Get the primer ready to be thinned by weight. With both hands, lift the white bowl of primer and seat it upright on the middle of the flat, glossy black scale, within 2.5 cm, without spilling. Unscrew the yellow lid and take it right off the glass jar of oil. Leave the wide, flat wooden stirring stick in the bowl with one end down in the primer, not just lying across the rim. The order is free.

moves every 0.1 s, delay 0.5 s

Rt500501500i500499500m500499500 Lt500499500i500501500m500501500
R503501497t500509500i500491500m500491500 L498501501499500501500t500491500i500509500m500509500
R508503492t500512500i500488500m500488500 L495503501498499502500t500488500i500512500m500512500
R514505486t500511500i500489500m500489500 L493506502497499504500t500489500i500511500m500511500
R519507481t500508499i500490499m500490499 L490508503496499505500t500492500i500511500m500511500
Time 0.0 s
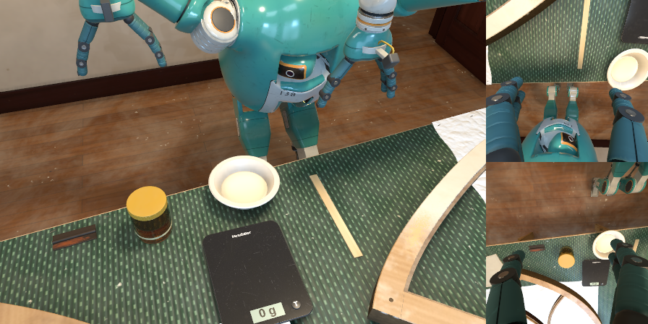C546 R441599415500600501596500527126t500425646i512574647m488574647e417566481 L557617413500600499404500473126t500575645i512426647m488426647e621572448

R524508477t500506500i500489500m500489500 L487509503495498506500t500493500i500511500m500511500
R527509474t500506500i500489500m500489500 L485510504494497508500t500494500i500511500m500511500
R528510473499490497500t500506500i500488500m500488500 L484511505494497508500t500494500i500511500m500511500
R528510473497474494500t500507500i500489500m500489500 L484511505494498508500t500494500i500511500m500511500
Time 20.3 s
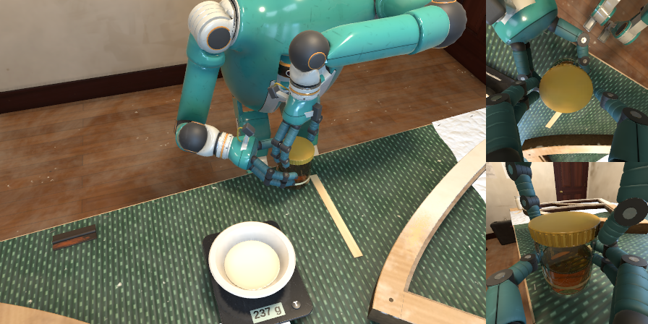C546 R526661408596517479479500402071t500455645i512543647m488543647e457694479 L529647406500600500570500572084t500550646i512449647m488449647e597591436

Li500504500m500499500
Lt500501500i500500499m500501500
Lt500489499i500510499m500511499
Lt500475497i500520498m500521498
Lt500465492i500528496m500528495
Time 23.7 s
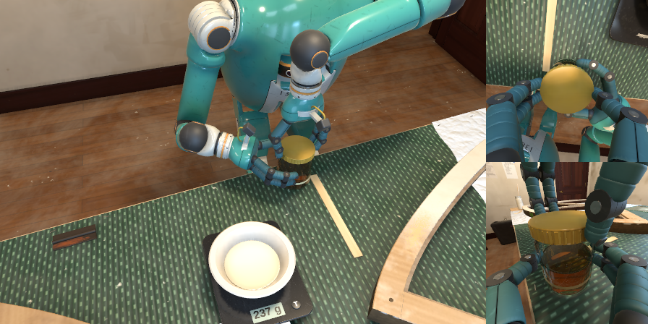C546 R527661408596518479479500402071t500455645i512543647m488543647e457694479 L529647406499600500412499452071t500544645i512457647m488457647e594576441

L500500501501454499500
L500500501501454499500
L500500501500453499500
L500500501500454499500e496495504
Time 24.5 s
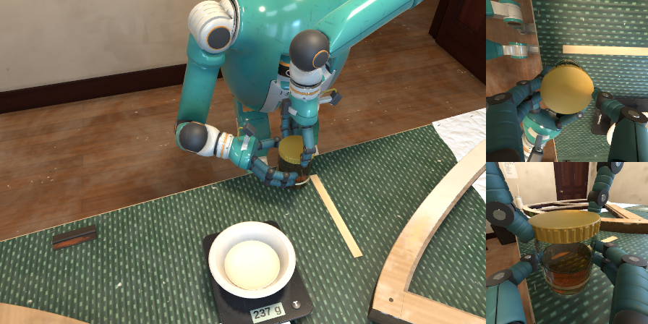C546 R526661408596518479479500402071t500455645i512543647m488543647e457694479 L529646406500600500533500406071t500544645i512457647m488457647e588567446

L500499501500481500500e502502498
L501498500501490500500
L500497500
L499495501500500500500
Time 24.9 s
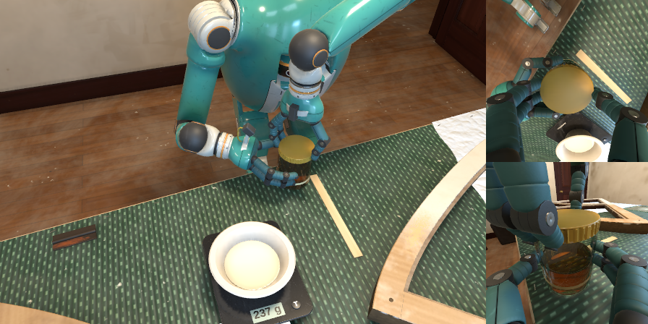C546 R526661408596518479479500402071t500455645i512543647m488543647e457694479 L529646406500600500585500447071t500544645i512457647m488457647e587566447

L500494501
L500496500
hold
hold
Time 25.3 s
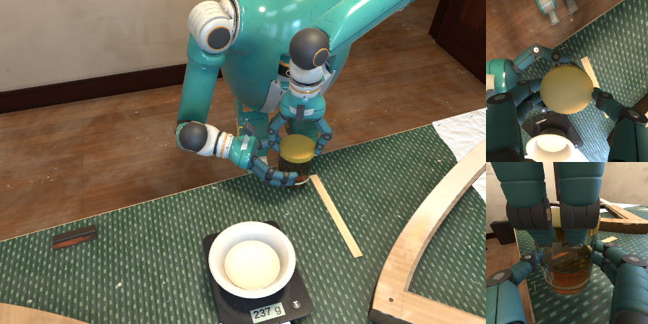C546 R526661408596518479479500402071t500455645i512543647m488543647e457694479 L529646406500600500597500476071t500544645i512457647m488457647e587566447

hold
L500494500
L500488500
L500484500
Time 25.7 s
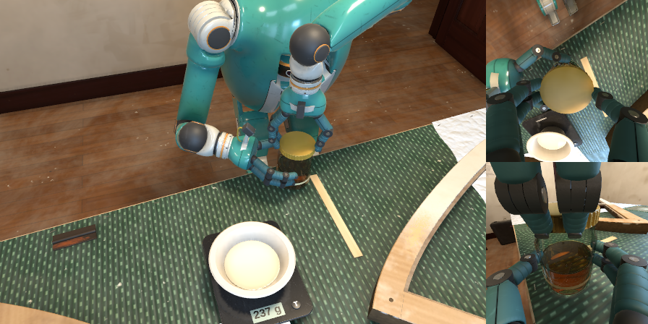C546 R526661408596518479479500402071t500455645i512543647m488543647e457694479 L529644406500600500597500476071t500544645i512457647m488457647e587565447

R499499500 L502484501500501500500e506499500
R492499498500502500500 L510489502500507500500e517503497
R483499495500505500500 L521496504500514500500e526502498
R475498492500508500500 L532499507500522500500
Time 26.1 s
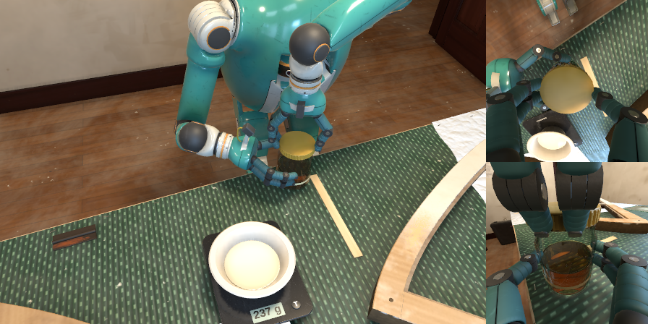C546 R526661408596517479479500402071t500455645i512543647m488543647e457694479 L529643406500600500597500476071t500544645i512457647m488457647e587565447

R468498490500509500500 L541499510500529500500
R461498487500511500500 L546498511500533500500
R456498485500513501500e490496510 L548499510500534500500
R453498484500514501500 L548499510500534500500
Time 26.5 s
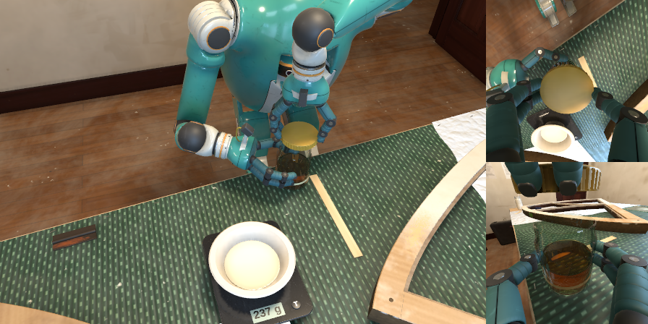C546 R525661408596517478478500403071t500455645i512543647m488543647e456694479 L530637407500600500596500471071t500544645i512457647m488457647e591564448

R453498484500514500500 L548499511501534500500
R453498484500514500500 L548499511501534500500
R453498483500514500500e493497504 L548500511500535500500e543509520
R453499482499514500500 L547507511500535500500e540512520
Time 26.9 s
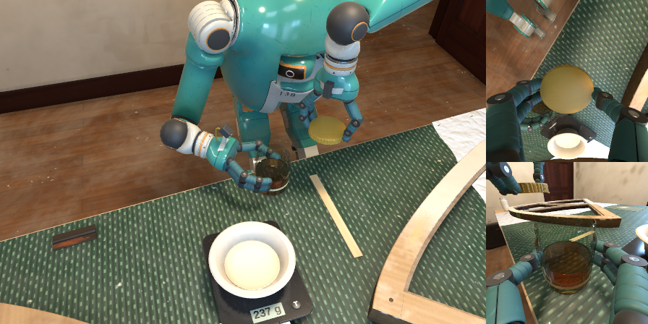C546 R511660402592518465464500407071t500455645i512543647m488543647e451693483 L547636411500600500576500435071t500544645i512457647m488457647e609564450

R454500481499514499500 L542516509501534500500e535516517
R454500481500514499500 L530530506501534500500e525521508
R455500481500513500500 L518541504500534500500e517523501
R459501483499510500500 L508543502500532500500e509524494
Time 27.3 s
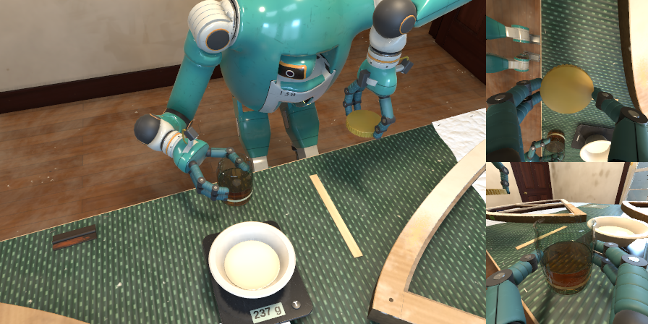C546 R490660394582519446445500416071t500455645i512543647m488543647e446691487 L568636416500600500534500406071t500544645i512457647m488457647e631567456

R465502485499507500500 L502540501500527500500e503520491
R471505488500504500500 L500536501500517500500
R477508490 L500533500
R486510494 L499527500
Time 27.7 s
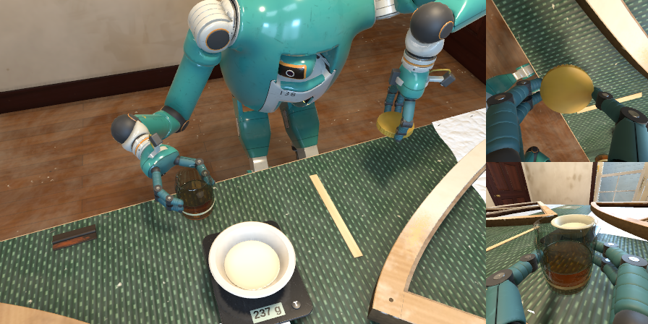C546 R469660385569518430429500429071t500455645i512543647m488543647e444690487 L586644421500600500481500402071t500544645i512457647m488457647e646574463

R493510497 L500522501
R498507499 L500517501
R500503500 L500513500
R500502501 L500508500
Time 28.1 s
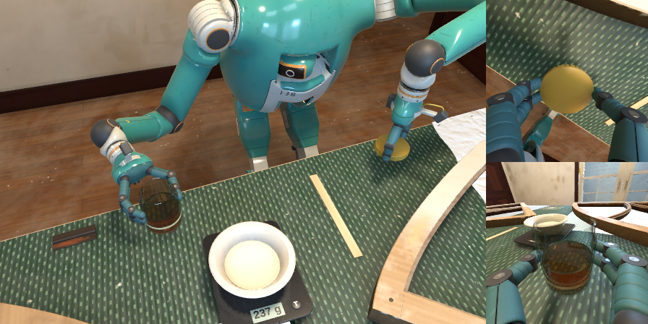C546 R453661378561517423422500438071t500455645i512543647m488543647e440688484 L588662421500600501445501417071t500544645i512457647m488457647e648584460

L500505500
hold
Lt500473495i500522497m500523497
Lt500491500i500508500m500508500
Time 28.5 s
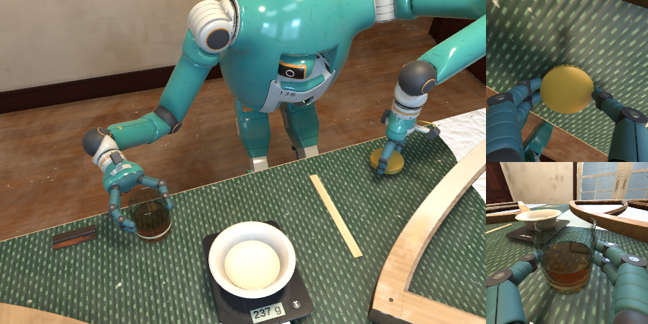C546 R449666376561517423422500438071t500455645i512543647m488543647e440687483 L588672421500600501444501417071t500544645i512457647m488457647e648589458

Lt500501500i500499500m500499500
Lt500502500i500498500m500498500
Lt500502500i500497500m500497500
Lt500503500i500496500m500496500
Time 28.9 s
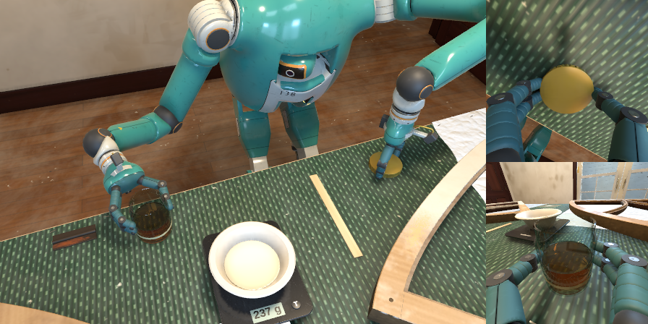C546 R448666376561517423422500438071t500455645i512543647m488543647e440688483 L588675421500600501444501417071t500544645i512457647m488457647e648590457

Lt500512500i500488500m500489500
Li500488500m500489500
hold
hold
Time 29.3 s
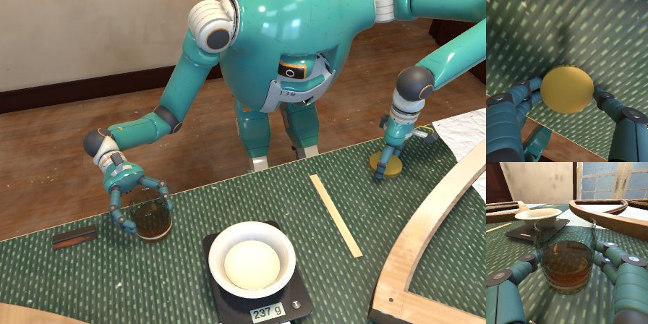C546 R448666376561517423421500438071t500455645i512543647m488543647e440688483 L588675421500600501444501417075t500547645i512455647m488455647e648590457

hold
hold
hold
hold
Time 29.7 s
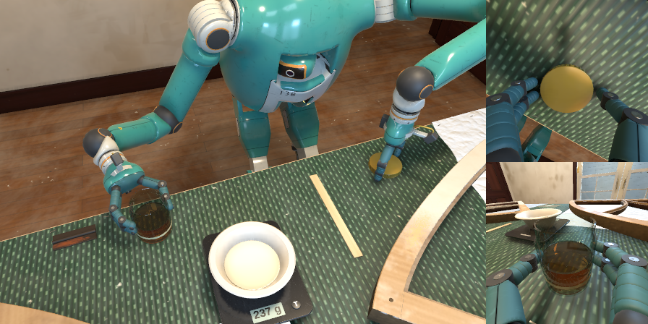C546 R448666376561517423421500438071t500455645i512543647m488543647e440688483 L588674421500600500444501417094t500556646i512445647m488445647e648590457

hold
Rt500535493m500470493
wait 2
R500500500t500531495i500476498m500477498
Rt500514502i500490501m500490501
Rt500494505i500505504m500506504
Rt500478502i500523501m500523501
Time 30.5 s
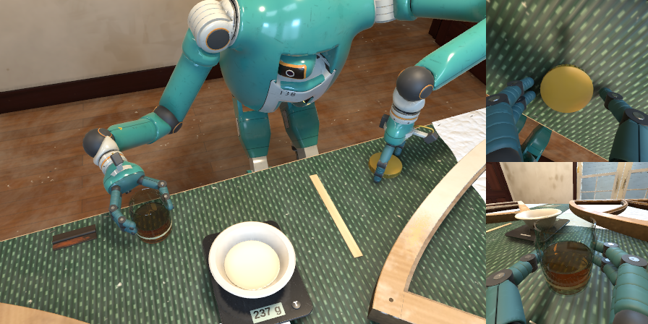C546 R448666376561517423422500438071t500455645i512543647m488543647e440688483 L588674421500600500444501417100t500559645i512442647m488442647e648590457

Rt500472498i500528498m500528498
hold
Ri500511497m500511497
Rt500497499
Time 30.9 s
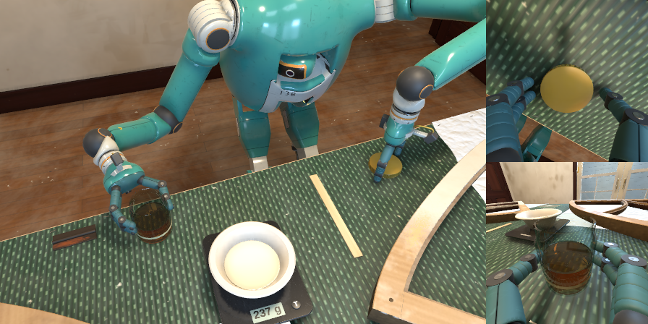C546 R448666376561517423422500438072t500455646i512544647m488544647e440688483 L588674421500600500444500417100t500559645i512442647m488442647e648590457

Rt500498500
Rm500501500
R498500503 L500496500t500505500i500495500m500495500
R494499508 L500489500
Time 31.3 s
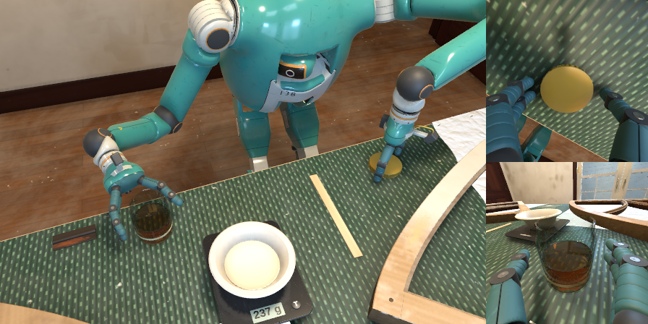C546 R449666376561517423422500438123t500429647i512570648m488570648e440688483 L588674421500600500444501417100t500559645i512442647m488442647e648590457

R488496516 L500479500e501487506
R481494525 L500469501500501500500e502482509
R479482528 L504458503e505480514
R482462524 L511447505e509477521
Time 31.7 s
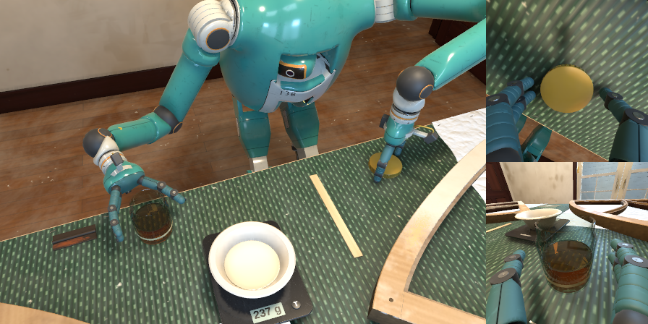C546 R448666376561517423422500438126t500425646i512573647m488573646e440688483 L588674421500600500444501417100t500559645i512442647m488442647e648590457

R494449513 L522448511e516480530
R510448498 L536458519e525488540
R525457483502500500500t500509499i500491500m500491500 L548469525e531496549
R538471469506500502500t500512499i500488500m500488500 L553476527e531502554
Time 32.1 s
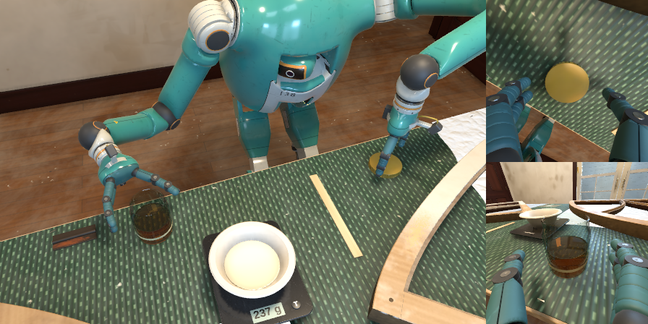C546 R444665381561518423421500438126t500425646i512573647m488574646e438687488 L588668421500600500444500417110t500564645i512437647m488438647e648585459

R546482464512501505500t500510499i500489500m500489500e479476457 L554479528
R551487467519502508500t500508500i500489500m500489500e475463450 L554479528
R555491477522503509500t500507500i500489500m500489500e475451447 L546482524
R559496490523504510500t500507500i500489500m500489500e480446448 L534488518
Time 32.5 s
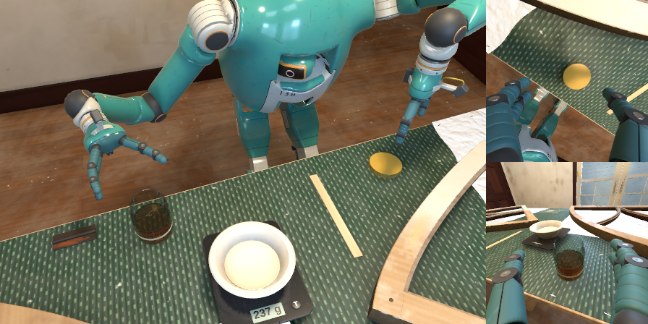C546 R441645389561518423422500438126t500425646i512573647m488574646e428680488 L598644427500600500444500417110t500564645i512437647m488438647e656577473

R559501502524505511500t500506500i500489500m500489500e488443448 L520493510
R557504512523505511500t500507500i500489496m500489496e497441450 L508496503
R551506516521505510500t500507500i500489492m500489492e504443454
R542506516518505508500t500508500i500487486m500487486e510452460
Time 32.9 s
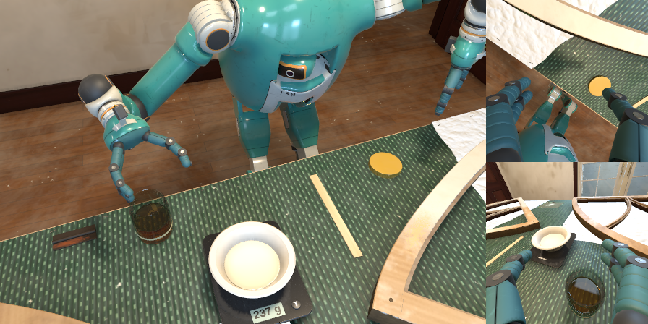C546 R460636375559536427421505439105t500438646i512560647m488560647e419668469 L621634440499600500444499417110t500564645i512437647m488438647e668580498

R537506514515504507500t500509497i500488488m500488488e519465462
R537506513515504507500t500509494i500489492m500489492e532481457
R539506513516504507500t500509490i500492496m500491496e544494453 L500501500
R543506514517504508500t500512487i500498499m500497499e555498452
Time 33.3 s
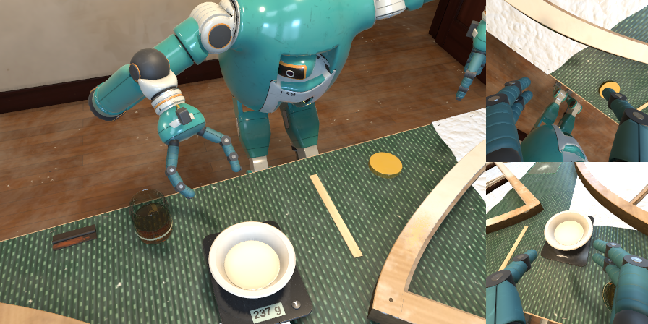C546 R486637376545568443416511447083t500446646i512545646m488546646e414643446 L631630445499600500444500417110t500564645i512437647m488438647e670582508

R547506516517505510500t500511489i500497499m500497499e560490456
R552508518519505512500t500509494i500498500m500498500e563476461
R553513520519506512500t500506498e558471470
R548521522517506512500t500499503i500499500m500499500e553476479
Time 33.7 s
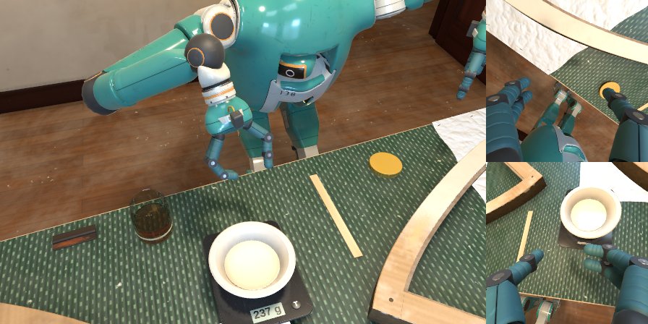C546 R501640382533584456411512456059t500455644i512531633m488531633e423627428 L631630445500600500444500417110t500564645i512437647m488438647e670582507

R538527522513504509500t500503500i500493498m500494498e538483488
R527532520i500499500m500499500e522487494
R517532517i500501500m500501500e508493498
R510529515500500499500i500503501e504504499
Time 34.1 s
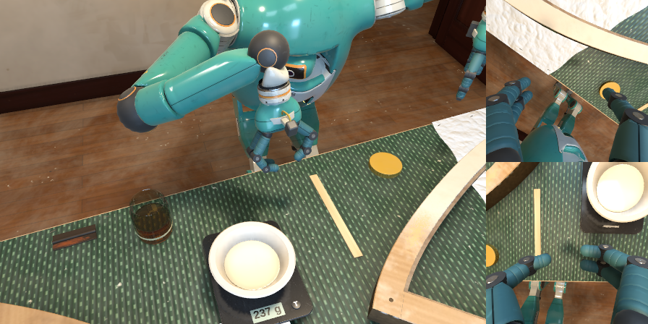C546 R523644391514597482406507466037t500470630i512525630m488525630e449622409 L631630445500600501444500417110t500564645i512437647m488438647e670582507

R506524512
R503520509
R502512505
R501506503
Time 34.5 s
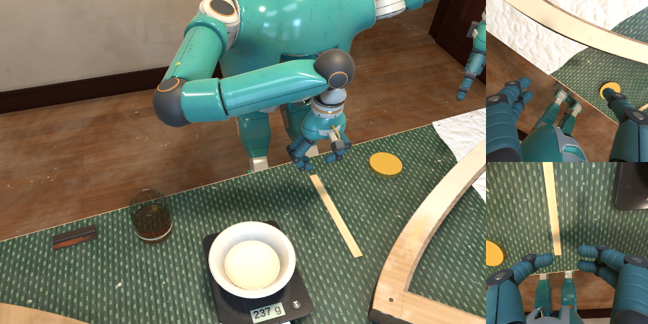C546 R539656401499600500404499473030t500474630i512521630m488521630e467613403 L631630445500600501444500417110t500564645i512437647m488438647e670583507

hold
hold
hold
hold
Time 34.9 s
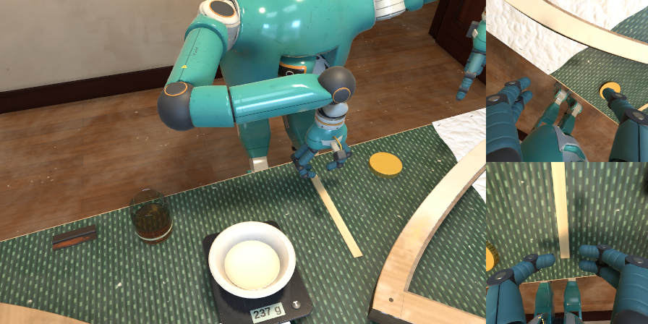C546 R542667407500600500404500474031t500475630i512524631m488524630e468616403 L631630445500600500444500417110t500564645i512437647m488438647e670583507

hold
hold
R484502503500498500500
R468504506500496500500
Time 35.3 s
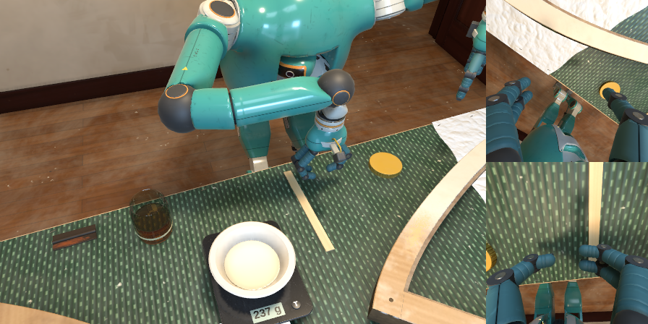C546 R543668407500600500404500473031t500475629i512524631m488524630e468617403 L631630445500600500444500417110t500564645i512437647m488438647e670583507

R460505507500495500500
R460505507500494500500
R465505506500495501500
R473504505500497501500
